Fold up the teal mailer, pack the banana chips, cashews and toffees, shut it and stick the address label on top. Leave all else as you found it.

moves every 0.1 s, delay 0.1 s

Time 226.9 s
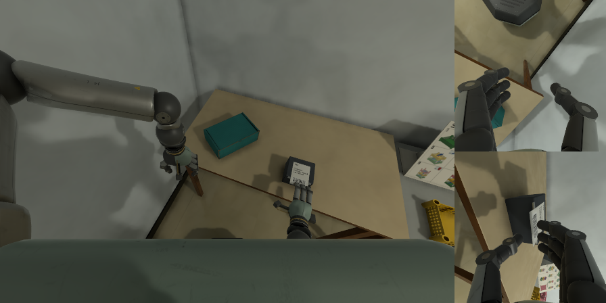C557 R579680310534537586514407535023t500479645i523520647m500519647r477520647e603624202 L457654324490599502402490486069t500545645i523457646m500458646r477457647e403546311 E500557

R503500509t500501500m500499500r500499500
Rt500504499i500498500m500498500r500498500
Rt500499500i500501500m500501500r500499500
Rt500501500i500499500m500499500r500498500
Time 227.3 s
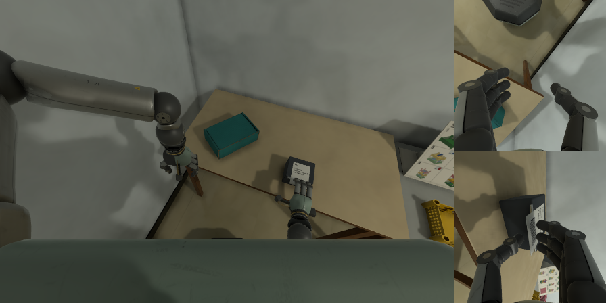C557 R580681314533538586514407535019t500481644i523519646m500518646r477518647e604624204 L457654324490599502402490486069t500545645i523457646m500458646r477457647e403546311 E500557

Rt500503501i500496500m500496500r500496500
Rr500495500
Rt500504500i500495500m500495500r500495500
Rt500505500i500495500m500495500r500495500
R500499499t500505500i500496500m500495500r500495500
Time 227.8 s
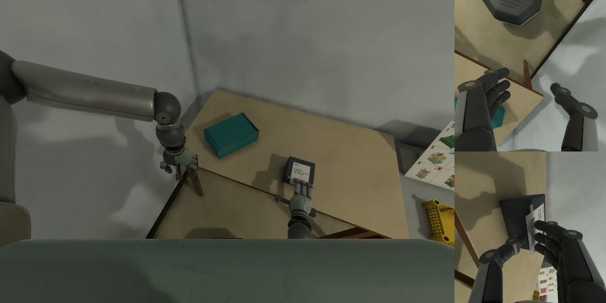C557 R580681314533538586514407535012t500484645i523515646m500514646r477513647e604624204 L457654324490599502402490486069t500545645i523457646m500458646r477457647e403546311 E500557

Rt500505500i500495500m500495500r500495500
Rt500505500i500495500m500495500r500495500
Rt500505500i500495500m500495500r500498500
Rt500505500i500495500m500496500r500500499
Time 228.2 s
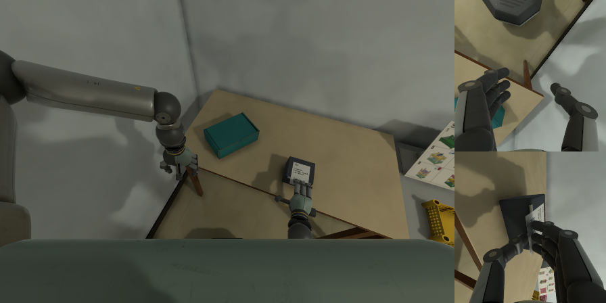C557 R580681313533538586514407535002t500489645i523510647m500508647r477508647e604624204 L457654324490599502402490486069t500545645i523457646m500458646r477457647e403546311 E500557

Rt500501499i500500499m500499499r500498499
Rt500504497i500499499m500497498r500495498
Rt500505497
hold
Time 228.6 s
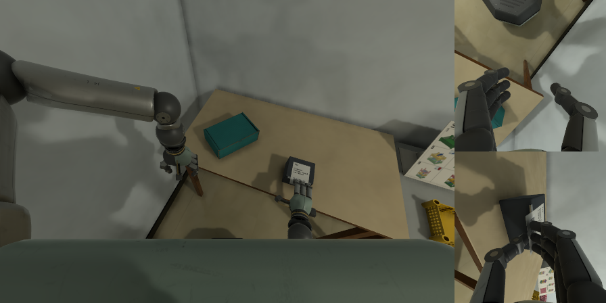C557 R580681314533537586514407535000t500490645i523508646m500507647r477508647e604624204 L457654324490599502402490486069t500545645i523457646m500458646r477457647e403546311 E500557

Rr500496499
Ri500498499
hold
R500498499
R499491497
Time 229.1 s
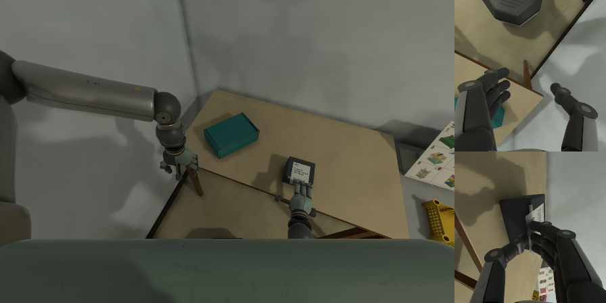C557 R580680314534537586514407535000t500491645i523507646m500507647r477507647e604624204 L457654324490599502402490486069t500545645i523457646m500458646r477457647e403546311 E500557

R499483496
R498478494
R497474493m500497499
R497470491
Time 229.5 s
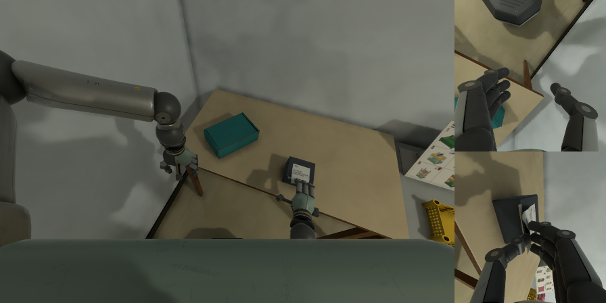C557 R579672312533538586514407535000t500493644i523506645m500507646r477504646e606622201 L457654324490599502402490486069t500545645i523457646m500458646r477457647e403546311 E500557

R497466489
R496465488m500496498e498493483
R496467489e494495481
R497479493e495497489
